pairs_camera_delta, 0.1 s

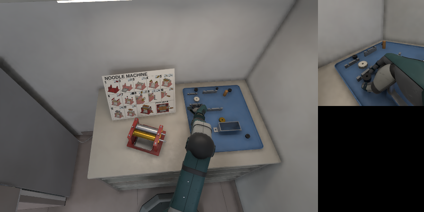R 239 8 1166, -34 -16 93, 88 -41 25, 20, tips 15 22 124, 15 71 126, 6 43 74. Base. Camera 1012, 0 -53 -85

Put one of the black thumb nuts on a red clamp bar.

position x=+0 y=-1 z=+1 rotation rx=-0.1 ry=+0.1 rz=+0.0 grip=-8 thumb thumb_x=+0 thumb_y=+5 thumb_z=+0 index index_x=+0 index_y=-6 index_z=+0 middle middle_x=+0 middle_y=+0 middle_z=+0 | base forward=+0 left=+0 turn_left=+0.0
